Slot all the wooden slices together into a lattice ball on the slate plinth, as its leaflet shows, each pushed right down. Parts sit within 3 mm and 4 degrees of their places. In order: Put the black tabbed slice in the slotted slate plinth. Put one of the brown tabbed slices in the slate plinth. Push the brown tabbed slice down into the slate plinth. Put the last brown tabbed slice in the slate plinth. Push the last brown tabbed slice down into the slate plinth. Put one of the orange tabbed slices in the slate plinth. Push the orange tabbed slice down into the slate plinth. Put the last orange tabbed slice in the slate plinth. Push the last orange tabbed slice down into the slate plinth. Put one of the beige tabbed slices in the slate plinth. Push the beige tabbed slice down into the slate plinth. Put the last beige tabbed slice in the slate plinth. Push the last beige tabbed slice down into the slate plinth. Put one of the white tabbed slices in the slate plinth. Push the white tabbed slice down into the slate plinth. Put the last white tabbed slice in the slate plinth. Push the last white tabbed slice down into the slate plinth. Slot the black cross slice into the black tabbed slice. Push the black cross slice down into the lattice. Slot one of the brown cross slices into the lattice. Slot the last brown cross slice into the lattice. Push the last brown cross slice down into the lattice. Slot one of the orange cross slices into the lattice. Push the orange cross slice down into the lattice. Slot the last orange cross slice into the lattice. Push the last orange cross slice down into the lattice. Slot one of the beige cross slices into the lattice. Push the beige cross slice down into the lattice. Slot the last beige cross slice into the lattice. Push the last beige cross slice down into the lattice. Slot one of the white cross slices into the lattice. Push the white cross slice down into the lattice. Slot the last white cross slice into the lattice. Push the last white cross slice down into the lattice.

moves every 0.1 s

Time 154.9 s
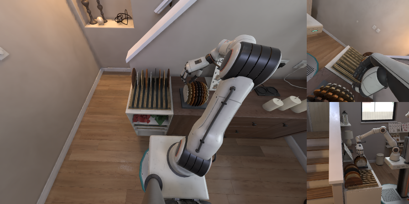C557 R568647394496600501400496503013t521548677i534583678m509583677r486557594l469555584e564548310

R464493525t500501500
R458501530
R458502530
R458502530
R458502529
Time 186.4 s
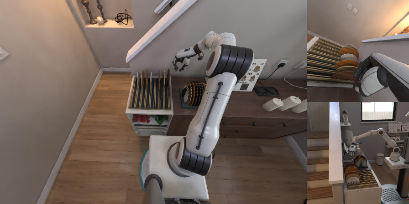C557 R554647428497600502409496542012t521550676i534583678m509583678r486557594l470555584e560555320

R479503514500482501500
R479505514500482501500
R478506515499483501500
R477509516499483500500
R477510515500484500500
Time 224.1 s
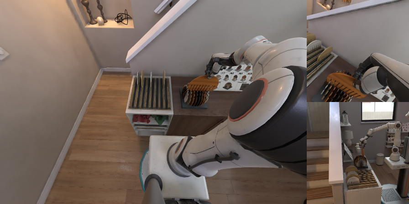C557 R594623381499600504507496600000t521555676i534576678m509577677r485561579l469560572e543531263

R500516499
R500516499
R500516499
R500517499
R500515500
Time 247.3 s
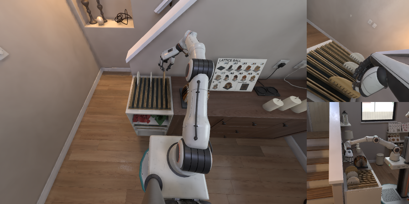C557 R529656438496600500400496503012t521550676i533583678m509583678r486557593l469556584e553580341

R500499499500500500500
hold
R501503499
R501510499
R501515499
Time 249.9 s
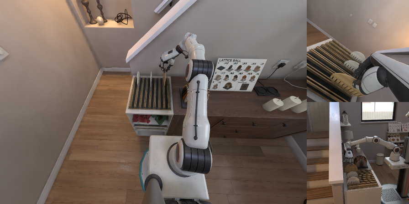C557 R529660439496600500400496503000t522555676i534576678m509577678r486557587l470557578e553580341

R502453497500501500500
R508449492500505500500r499501496l500501497
R515453484499511500500
R521459477499515500500r499501497l500501497
R525465474500517500500
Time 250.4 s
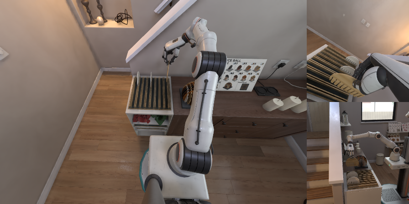C557 R535634433496600501402496518000t522555676i534576678m509577678r486558581l469559574e554564330

R527469473500518500500r500502498
R527473472499518500500
R527477472499518500500
R527482472500518500500
R527487472500518500500
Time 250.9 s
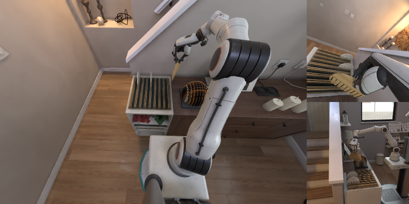C557 R550621418496600502414495551000t522555676i534576678m509577678r486560580l469559573e556544307

R526491473499518500500
R527494473499519499500
R526497473500518499500
R526498472500518499500
R526499472499518499500
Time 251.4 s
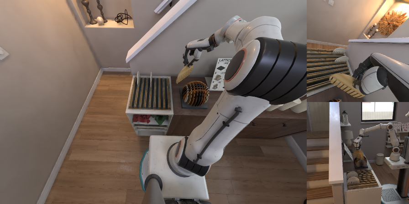C557 R564619404496600504438495578000t522555676i534576678m509577678r486560580l469559573e553535286

R526499472499518499500
R526499473499518499500
R527498472500518499500
R526498473500518499500
R526499472499519499500
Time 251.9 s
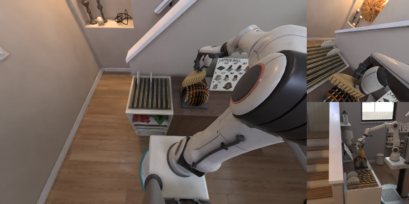C557 R579619390497600505469495595000t522555676i534576678m509577678r486560580l469559573e547531270

R526499473499518499500
R526499473499518499500
R527499473499518499500
R521499479499514499500
R511499489
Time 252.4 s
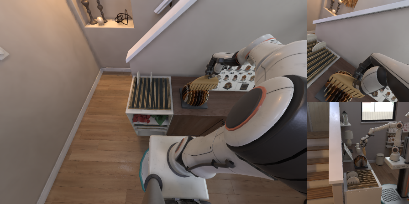C557 R593619376498600505502495600000t522555676i534576678m509577678r486560580l469559573e540531259

R503499498499502498500
hold
R499499500
R499499499499499500500
Rt502512496i498493497m499494497r499501499
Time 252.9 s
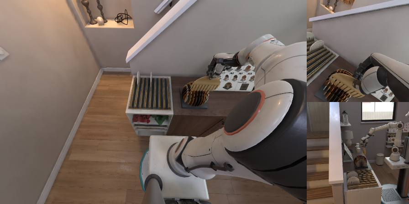C557 R594618375500600505504495600000t522555676i534576678m509577678r486560580l469559573e539531258

R500500500
hold
hold
R501499500
R501500500
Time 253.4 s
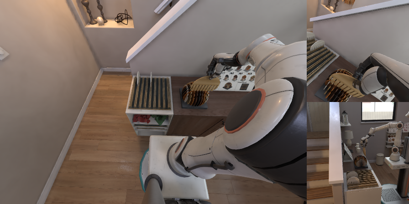C557 R594619375500600504503496600000t522555676i534576678m509577678r485561579l469559572e540531259

R500500500
hold
hold
R500505500501501500500
R501511500
R501514500
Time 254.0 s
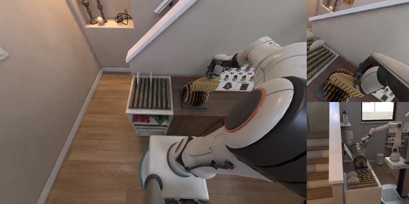C557 R594621376500600505504495600000t522555676i534576678m509577678r485561579l469559572e540531259

R501513501501501499500
R500514501
R499516500
R500516499
R500516499
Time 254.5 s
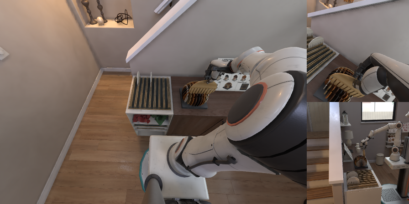C557 R594629376501600505505495600000t522555676i534576678m509577678r485561579l469559572e542531261

R500516499
R500516500
R500516500
R500515500
R500508499
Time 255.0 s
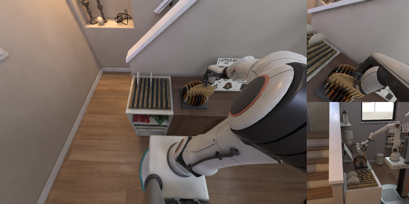C557 R594639376501600505505495600000t522555676i534576678m509577678r485561579l469559572e544531265

R499502499
hold
hold
R500506499
R500514498501500501500
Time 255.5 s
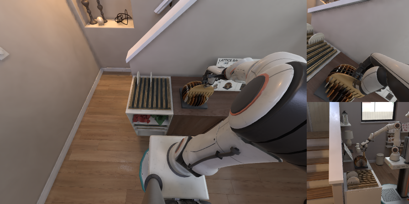C557 R594641376501600505505495600000t522555676i534576678m509577678r485561579l469559572e544531265

R500520499
R500522500
R500523500
R500522499
R500518499
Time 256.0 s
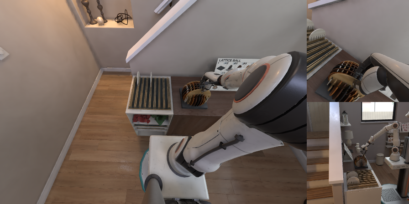C557 R594653376500600506505494600000t522555676i534576678m509577678r485561579l469559572e549532271

R499513499
R500507499
hold
hold
hold
hold
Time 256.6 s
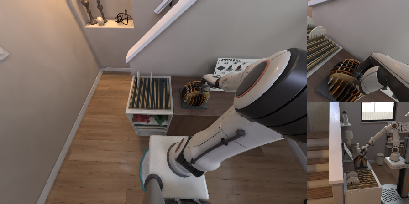C557 R594657375500600506505494600000t522555676i534576678m509577678r485561579l469559572e550532273

hold
R499498500
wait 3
Rt500506498i499497499m500497499
Rt500501500i500499500m500499500l500500501
Rt500499500i500501500m500501500l500500501
Rt500499500i500502500m500502500l501500500
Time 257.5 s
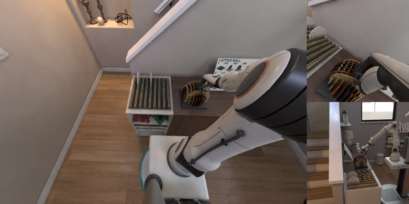C557 R594656376500600506505494600002t521554677i534577678m509577678r485561579l469559573e550532273

Rt500498500i500502500m500503500l501500500
Rt500498500i500503500m500503500
Rt500497500i500504500m500503500
Rt500499500i500505500
Rm500502500
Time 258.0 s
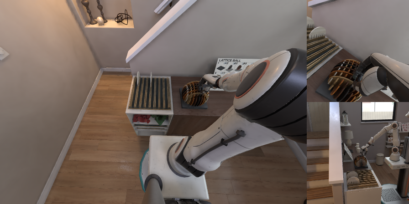C557 R594656376500600506505494600009t521550677i533580677m509581678r485561579l469559573e550532273

Rm500502500
Ri501504501
Rr501500500l499500500
Ri501504501m500501500
hold
Rr499500500l501500500
R500500497m500499500
R499499492500499500500i501504502
R499499489501499500500
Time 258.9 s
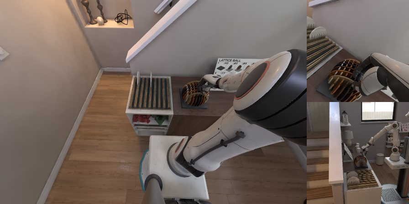C557 R594656375500600506505494600011t521551677i534583678m509583677r485561579l468559573e549532271

R500500488t500499500m500501500r500498503l502498503
R500501490i499498499r500499506l501499504
R500504494r500499505l501498507
R500506498r500498509l501499504
R500507500r500498507l501499503
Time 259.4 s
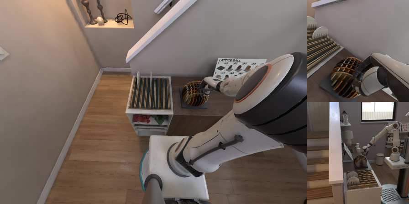C557 R594658370500600507504493600012t521550677i533583678m509583677r486558587l469557579e548531270

R500505500r500499507l501500502
Rr500500503l500500502
Rr500500502l500500502
Ri501502501l500500502
Rl501500502
R500491499
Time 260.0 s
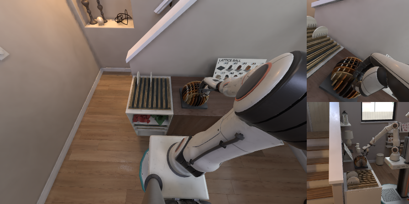C557 R594658370500600507504493600012t521550677i534583678m509583677r486557594l469557583e549532271

R499474499500499500500l501499501
R491466504500497499500
R476474511499493499500l501499501
R464487519499489500500i499499500
R459497524499486501500
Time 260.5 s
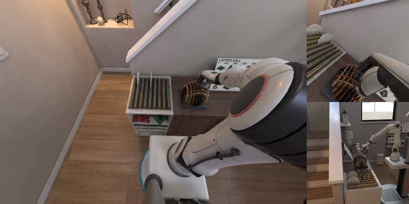C557 R585646375500600507494493600012t521550677i534584678m509583677r486557594l470555584e544531265

R456503525500485501500
R454504525501485500500
R455504524501486501500
R455504524500486501500
R455504524501486501500
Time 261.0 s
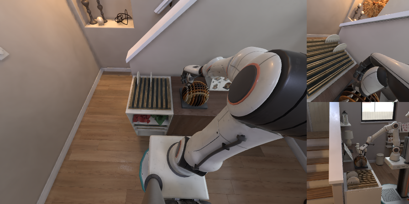C557 R561649388499600505467495594012t521550677i533583678m509583677r486557594l470555584e547532274

R454504525501485501500
R455504525501485501500
R455504525501486502500
R455503524501486502500
R455503524501486501500
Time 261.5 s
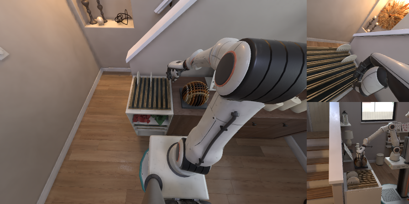C557 R536651402498600504443496582012t521550677i533583678m509583677r486557594l470555584e547535289

R455504524501486501500
R454504524501485501500
R455504524501485501500
R456503524501486502500
R455503524501486502500
